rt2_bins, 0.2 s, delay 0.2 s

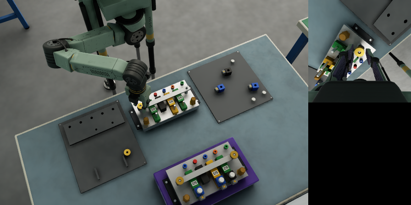R 581 -107 97, 0 1 -100, -79 -62 -1, 34. Base. Camera 1079 -246 1149, -41 17 -90, 41 91 -2

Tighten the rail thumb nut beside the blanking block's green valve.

0 128 128 128 128 129 218 183 128 128 128
